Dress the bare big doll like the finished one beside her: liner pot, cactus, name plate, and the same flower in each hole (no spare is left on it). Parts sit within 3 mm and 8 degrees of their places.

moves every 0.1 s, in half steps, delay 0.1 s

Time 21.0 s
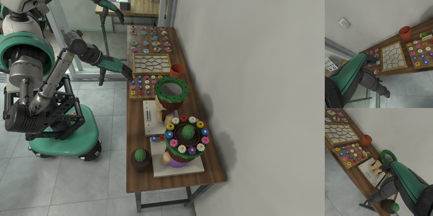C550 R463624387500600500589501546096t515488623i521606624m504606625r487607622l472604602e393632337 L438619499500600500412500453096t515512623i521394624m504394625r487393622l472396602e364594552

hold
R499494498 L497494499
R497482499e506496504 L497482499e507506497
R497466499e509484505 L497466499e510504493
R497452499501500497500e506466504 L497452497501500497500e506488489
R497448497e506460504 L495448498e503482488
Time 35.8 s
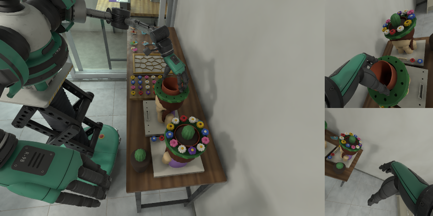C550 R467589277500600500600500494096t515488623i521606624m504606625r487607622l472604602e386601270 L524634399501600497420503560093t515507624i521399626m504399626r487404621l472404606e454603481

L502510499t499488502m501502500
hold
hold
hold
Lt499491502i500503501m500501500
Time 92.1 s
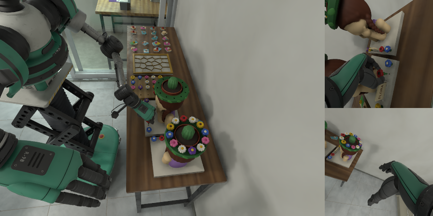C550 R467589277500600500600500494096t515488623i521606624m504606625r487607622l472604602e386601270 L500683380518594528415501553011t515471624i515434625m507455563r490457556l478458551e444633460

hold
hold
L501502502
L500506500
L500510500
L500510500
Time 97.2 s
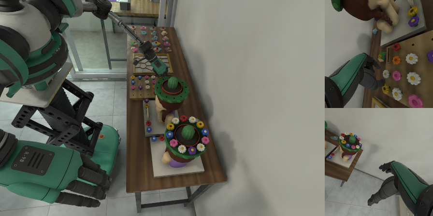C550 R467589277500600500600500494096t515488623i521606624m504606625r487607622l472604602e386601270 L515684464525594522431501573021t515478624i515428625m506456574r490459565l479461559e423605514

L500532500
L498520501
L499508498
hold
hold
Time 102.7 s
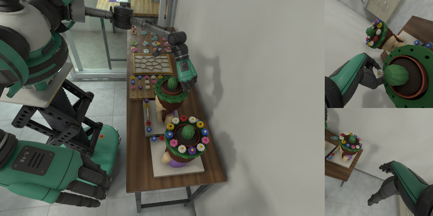C550 R467589277500600500600500494096t515488623i521606624m504606625r487607622l472604602e386601270 L540634392534594504486501599012t515472624i516436625m506455563r490457556l478458551e460596469

Lt502485496
Lt502489497i501510497
L498500501501498502500t500496499i500504499
Lt499501500i500499500
L500500500500496500500t499502500
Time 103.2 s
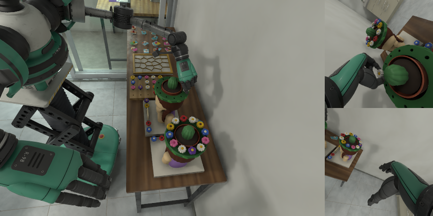C550 R467589277500600500600500494096t515488623i521606624m504606625r487607622l472604602e386601270 L540634393533594504485500599012t515472624i515435625m506455563r490457556l478458551e460596469

L500496500500494500500t500502500i501499500
L499478503t500502500i500498500
L499458512498496501500t500505500i500495500m500500502r500501501l500501501
L493450538497490503500t500504500m500501505r500501502l501503503
L485454570499482507500i499497500m500500506r500502506l500501504
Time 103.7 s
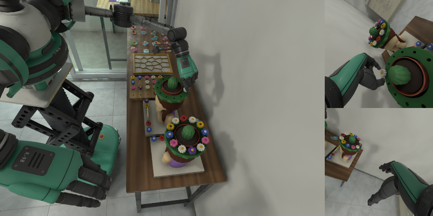C550 R467589277499600500600500494096t515488623i521606624m504606625r487607622l472604602e386601270 L540629394533594505481501598019t515477624i516430626m506455564r490458556l478458551e460594470

L476472594498478510500m500500506r500501504l501502504e473484578
L469492606496476511500m500500505l501501505
L462516607497472512500m500500502r500502503
L458530602497470512500m500500502r500502503l500500503
L456542597495470513500m500500502r500501503l500500502
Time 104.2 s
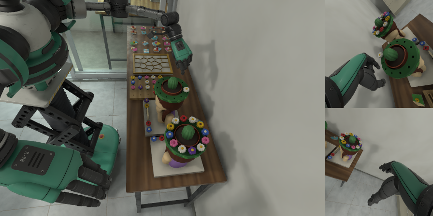C550 R467589277500600500600500494096t515488623i521606624m504606625r487607622l472604602e386601270 L532626419523597509461501592021t515479624i515428626m506456572r490460563l479461558e453592489

L456550592495470513500
L453560587494470511500r500499501
L454566582492470512500m500500501r500499501e433504561
L454572578492470512500r500499501
L456576572492470510500
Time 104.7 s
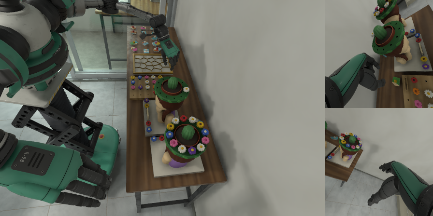C550 R467589277500600500600500494096t515488623i521606624m504606625r487607622l472604602e386601270 L520640441511599508438501578021t515479624i515428626m506456574r490460565l478461559e437595507

L455584566493472508500
L455586562493474508500
L457590556494478507500
L462596552494480507500
L469598543494482505500
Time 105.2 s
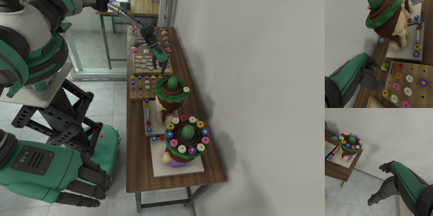C550 R467589277500600500600500494096t515488623i521606624m504606625r487607622l472604602e386601270 L509662457502600503421500562021t515479624i515428626m506456574r490460566l478461559e422597516

L475596531495484504500
L484580518496490502500
L493556508498494501500
L497528503
L498510501
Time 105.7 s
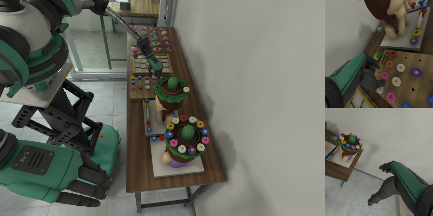C550 R467589277500600500600500494096t515488623i521606624m504606625r487607622l472604602e386601270 L504682463499600499415500553021t515479624i515428626m506456574r490460566l478461559e418601517

hold
hold
L500514500
L500530500
L500538500
L500532500
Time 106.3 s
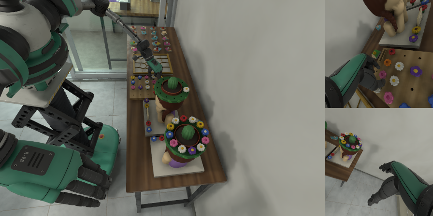C550 R467589277500600500600500494096t515488623i521606624m504606625r487607622l472604602e386601270 L504687463499600499415500553021t515479624i515428626m506456574r490460566l478461559e419603516

L500520500
Le506494499
hold
hold
hold
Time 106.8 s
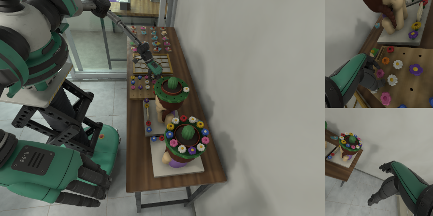C550 R467589277500600500600500494096t515488623i521606624m504606625r487607622l472604602e386601270 L504690463500600499415500553021t515479624i515428626m506456574r490460566l478461559e421604515

L500500500500498500500t500498500i500503500
L500500500500496500500t500495500i500506500
L500500500500494500500
Lt500496500i500506500
L500498500500496500500t500496500
L500496500500494500500t500499500i500502499
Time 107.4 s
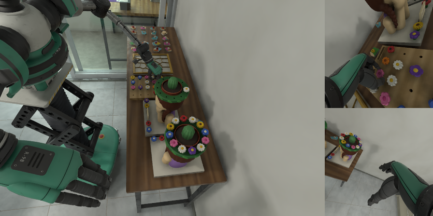C550 R467589277500600500600500494096t515488623i521606624m504606625r487607622l472604602e386601270 L504690463500600499414500550014t515474624i515434626m506456574r490460566l478461559e420604515

L498480501t501496499i501506498
L500462500t501491498i502511497m500500497r500500497l501499498
L501444497t501486496i502514496
L503434497500496500500m500500497r500500497l501500497
L510418487500492500500t501486496m500500497r500500497l500500498
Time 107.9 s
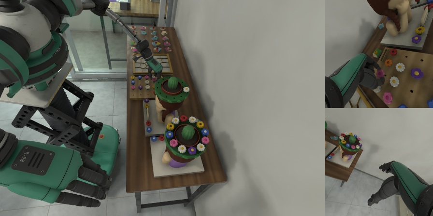C550 R467589277500600500600500494096t515488623i521606624m504606625r487607622l472604602e386601270 L504684463500600499412500548012t515473624i516436625m506456572r490460563l479460558e419601517

L515406476500488500500i502513496m500500497l500500498
L523402463500486500500m500500497r500500497l500500498
L527404457501484502500
L530406449501484502500m500500497r500499497l501499498
L532408444500484500500
